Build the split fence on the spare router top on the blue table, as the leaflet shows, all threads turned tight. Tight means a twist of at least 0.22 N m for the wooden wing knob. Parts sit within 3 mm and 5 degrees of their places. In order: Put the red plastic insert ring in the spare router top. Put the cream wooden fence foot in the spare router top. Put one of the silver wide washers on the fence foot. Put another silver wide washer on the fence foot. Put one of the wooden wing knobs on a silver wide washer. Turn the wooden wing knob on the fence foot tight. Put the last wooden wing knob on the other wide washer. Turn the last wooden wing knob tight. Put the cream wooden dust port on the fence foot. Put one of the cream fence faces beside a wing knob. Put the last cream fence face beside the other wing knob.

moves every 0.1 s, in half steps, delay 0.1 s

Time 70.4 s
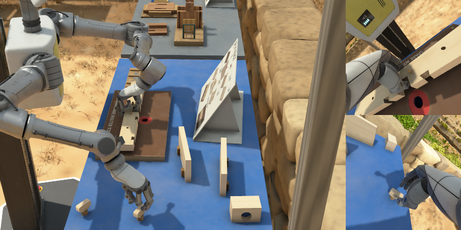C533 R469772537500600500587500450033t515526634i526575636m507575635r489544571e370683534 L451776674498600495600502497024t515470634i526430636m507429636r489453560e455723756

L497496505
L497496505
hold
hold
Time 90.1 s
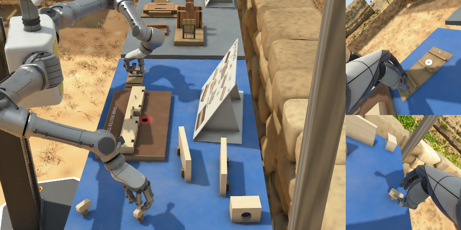C533 R469772537500600500587500450033t515526634i526575636m507575635r489544571e371682534 L452775758500600500596500471005t517463622i518431624m507452573r489455564e424700814

L502474413500538500500t500496499i501504498e565462424
L502474413498538499500t500495499i501505498m500500499e560462420
L504472413498538499500i501506498r500500499e557464415
L504474413499538502500t500494498m500500498e553456406
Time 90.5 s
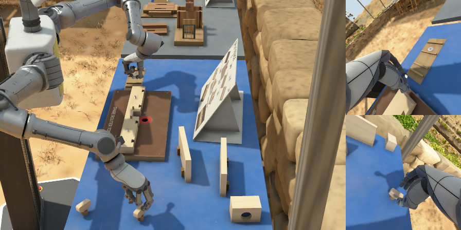C533 R469772537500600500587500450033t515526634i526575636m507575635r489544571e370683534 L453770740501600500584500445005t517463623i518431624m507452572r489455564e438692798

L503476415499538502500t500495498i501505498e547460404
L502474413498538499500t500494498i501506498r500500499e541474406
L502474413498538499500t500496498i501504498e534472402
L503474415498538499500t500496499m500500501r500500501e526460399
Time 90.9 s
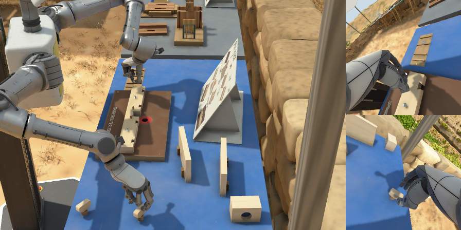C533 R469772537500600500587500450033t515526634i526575636m507575635r489544571e370683534 L454765721500600500565500424005t517463623i518431624m507452571r489455563e449684779

L504490425500534500500t500496499e522478408
L500520444500526500500t500496499m500500502e520512433
L500538466498516499500t500496499r500500501
L499542487
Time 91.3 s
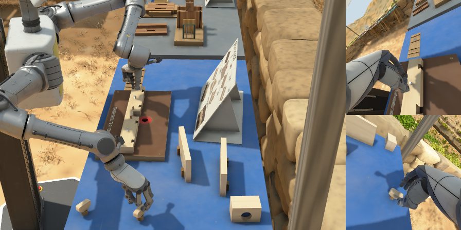C533 R469772536500600500587500450033t515526634i526575636m507575635r489544571e370683534 L455766706500600501547501412005t517463623i518431624m507452572r489455564e454680761

L498530499498502499500
hold
hold
L497498501
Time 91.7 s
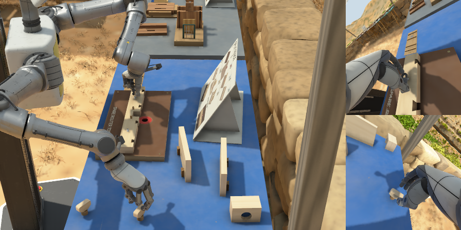C533 R469772537500600500587500450033t515526634i526575636m507575635r489544571e370683534 L455771706500600500545500411005t517463623i518431623m507452573r489455565e455685758

hold
L498504503498500499500
L497510501498500496500
L496512499499500494500
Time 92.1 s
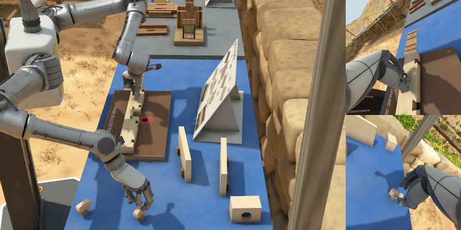C533 R469772537500600500587500450033t515526634i526575636m507575635r489544571e370683534 L455772706501600500545499411005t517463623i518431623m507452573r489455565e455685758

L496512499
L497512501
L499512502
L498510503
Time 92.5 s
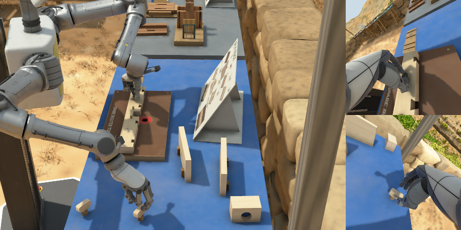C533 R469772537500600500587500450033t515526634i526575636m507575635r489544571e370683534 L455774705503600500545498411004t517463623i518432623m507452573r489455565e456687758

hold
Lt500497499i500501500
hold
Lt500497499i500501500
Lt500497499i500502500
Lt500497499i500503500m500500499r500500499
Lt500496499m500500498r500500498
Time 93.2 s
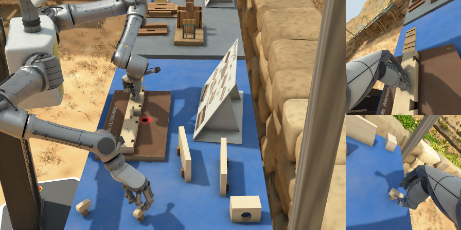C533 R469772537500600500587500450033t515526634i526575636m507575635r489544571e370683534 L455775705503600500545498411000t518459622i519436622m507452573r489455565e456688758

Lt500496499i500503500m500500498
Lt500496499m500500498
L499498502t500499499i500500499m500500501
L499496502t498507500i499494500m500502504r500501504
Lt498514500i499488501m500502505r500502507
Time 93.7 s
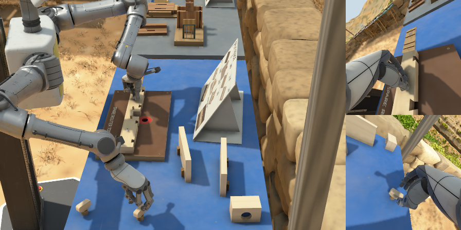C533 R469772537500600500587500450033t515526634i526575636m507575635r489544571e370683534 L455775705503600500545498411000t518458622i519437622m507452571r489455563e456688758

Lt497515500i498488501m500500507r500502507
Lm500499506r500500505
Lt499505500
hold
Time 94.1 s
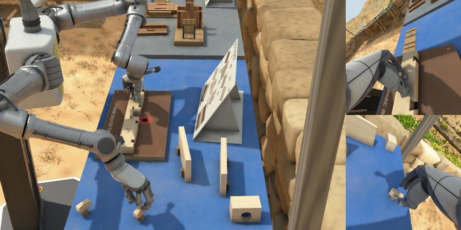C533 R469772537500600500587500450033t515526634i526575636m507575635r489544571e370683534 L455775705503600500545498411018t516473622i517424623m507453579r489457571e456688758

hold
L496486502
L498466503
L498452520500492500500
L495452545500484500500e482460546
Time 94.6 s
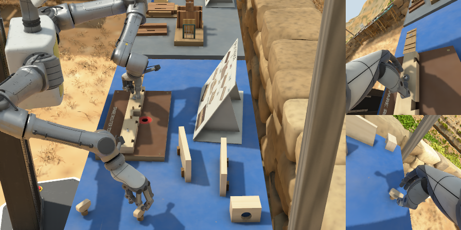C533 R469772537500600500587500450033t515526634i526575636m507575635r489544571e370683534 L455772705503600500545498411019t516474622i517424623m507453580r489456571e455686759

L494470571499474502500e475470571
L493498590499466502500e472492585
L495516599499464502500e468508592
L495520601499462502500e462512593
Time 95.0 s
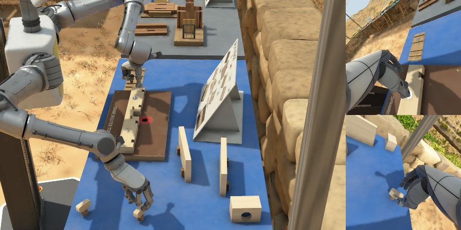C533 R469772537500600500587500450033t515526634i526575636m507575635r489544571e370683534 L454766719503600499560498420019t516474622i517424623m507453580r489456571e450680773

L494520600501462503500e458510588
L492518599501464503500
L492518599502464501500
L494518600502462501500
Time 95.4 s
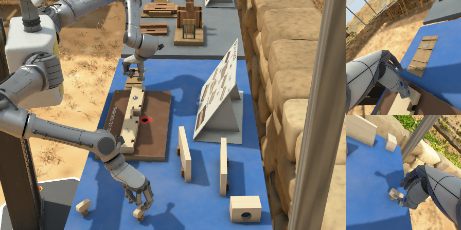C533 R469772537500600500587500450033t515526634i526575636m507575635r489544571e370682534 L453771739502600499579498439019t516474622i517424623m507453580r489456571e441682792

L495518601500462500500e445508569
L494520600500464500500e445508562
L495518599502464501500e444506556
L494518600502464501500e445510552
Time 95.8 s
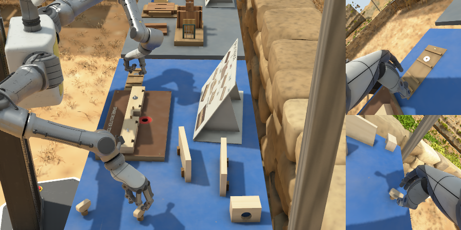C533 R469772537500600500587500450033t515526634i526575636m507575635r489544571e370682534 L452775760501600499593499463019t516474622i517424623m507453580r489456571e428684808

L494516596500464500500e446508546
L493518590500466500500e455510537
L495520567502476501500
L497522539502486501500
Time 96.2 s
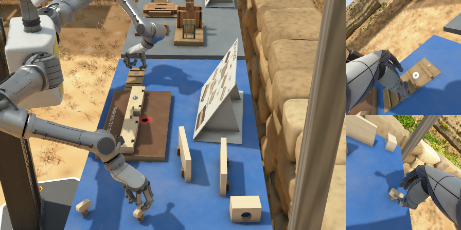C533 R469772537500600500587500450033t515526634i526575636m507575635r489544571e370683534 L451779780500600499599500489019t516474622i517424623m507453580r489456571e416686818

L499518516
hold
L497500501501500498500
hold
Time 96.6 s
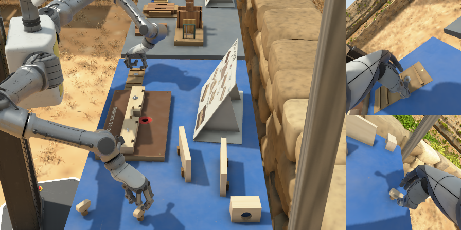C533 R469772537500600500587500450033t515526634i526575636m507575635r489544571e370683534 L451782786499600500600501495019t516474622i517424623m507453580r489456571e415688820

hold
L498504499
L498512499
L499518502
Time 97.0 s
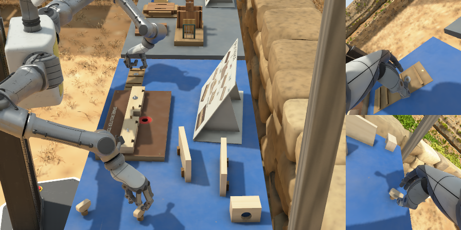C533 R469772537500600500587500450033t515526634i526575636m507575635r489544571e370683534 L451783785500600500600500495019t516474622i517424623m507453580r489456571e415688820

L499518502
L500516500
L500516500
L499510502
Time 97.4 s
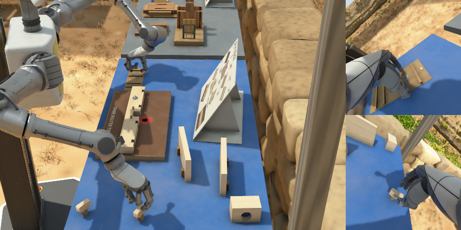C533 R469772537500600500587500450033t515526634i526575636m507575635r489544571e370683534 L451786785500600500600500495019t516474622i517424623m507453580r489456571e416690820

hold
L497500501
L497500501
Lt500499500
Lt501496500i501504500
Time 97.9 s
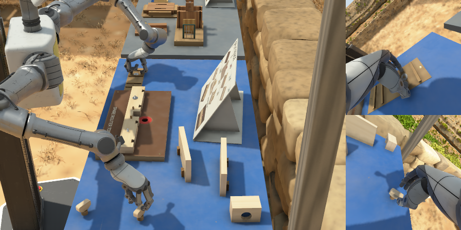C533 R469772537500600500587500450033t515526634i526575636m507575635r489544571e370683534 L451788785500600500600500495019t516474622i517424623m507453580r489456571e416691819

Lt501495500i501505500
hold
Lt501496500i500505500
Lt501496500i500504500
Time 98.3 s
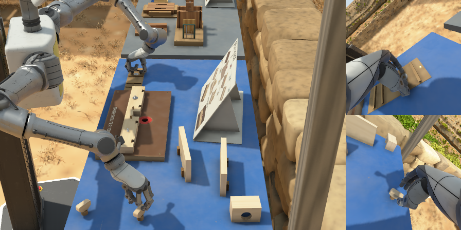C533 R469772537500600500587500450033t515526634i526575636m507575635r489544571e370683534 L451788785500600500600500495013t516470622i518429623m507453580r489456571e416691819

Lt500496500i500505500
Lt501496500i501505500
Lt501496500i501505500
Lt501496500i501505500
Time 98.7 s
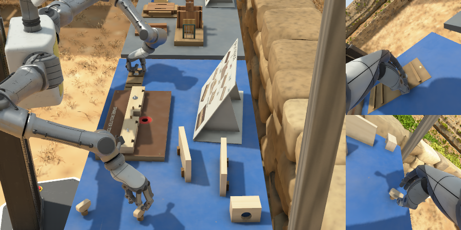C533 R469772537500600500587500450033t515526634i526575636m507575635r489544571e370683534 L451788785500600500600500495005t517465622i519434624m507453580r489456571e416691819

Lt500496500i500505500
Lt501496500i500505500
Lt500496500i500505500
Lt501496500i501505500
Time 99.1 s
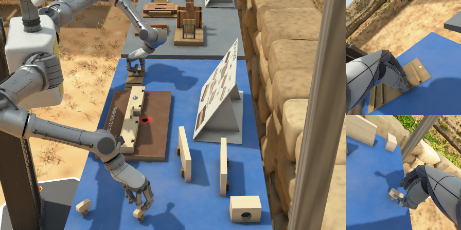C533 R469772537500600500587500450033t515526634i526575636m507575635r489544571e370683534 L451788785500600500600500495000t518460622i519440624m507453580r489456571e416691819

Lt501496501
Lt500496501i500503500
Lt500499500i500502499
Lt501496498i501505497m500500498r500500498
Li501505498m500500497r500500497
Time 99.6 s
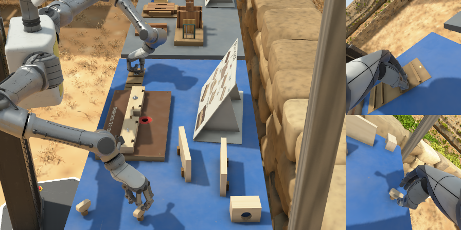C533 R469772537500600500587500450033t515526634i526575636m507575635r489544571e370683534 L451788785500600500600500495000t518457623i519443624m507453580r489456571e416691819

Lr500500497
Lt500500499i500500499r500500499
Lt499508500i499491500m500500501r500500501
Lt498516501i498483500m500500502r500500503
